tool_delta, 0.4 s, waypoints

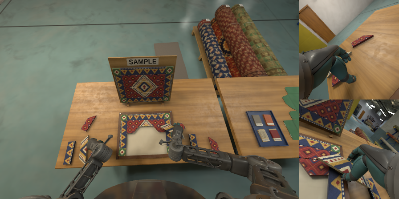R 176 765 58, 4 99 10, 44 -11 89, 45, tips 15 16 124, 23 76 125, 6 76 125, -10 43 56. L -353 765 -26, -7 100 1, 97 8 -25, 56, tips 15 -11 125, 24 -82 126, 7 -82 126, -10 -40 66. Base. Head 0 69. Camera 1627, 0 93 36, 100 0 0

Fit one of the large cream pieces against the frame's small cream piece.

R630437495493506456485t501514498i499493499m500493498r500500501 L442420508494499468501t500500500i500500500m500500500r500500499 B500500500
